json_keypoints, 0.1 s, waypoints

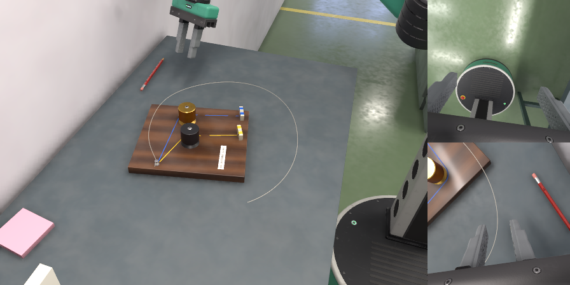R 100 -765 112, 32 -13 -94, -36 -93 1, 31. L 577 -29 287, 0 0 -100, 0 -100 0, 110. Camera 925 -415 603, -71 -24 -67, -32 95 1
{"right": {"points": [61.5, -749.3, 224.4, 109.4, -741.2, 111.7, 91.2, -788.6, 112.0]}, "left": {"points": [577.7, -29.1, 406.9, 577.6, -93.9, 286.8, 577.3, 36.1, 287.1]}}

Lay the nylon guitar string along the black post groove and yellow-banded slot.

{"right": {"points": [89.8, -756.1, 172.2, 137.6, -747.9, 59.5, 119.4, -795.4, 59.8]}, "left": {"points": [577.6, -29.0, 406.8, 577.6, -93.9, 286.7, 577.3, 36.1, 286.8]}}
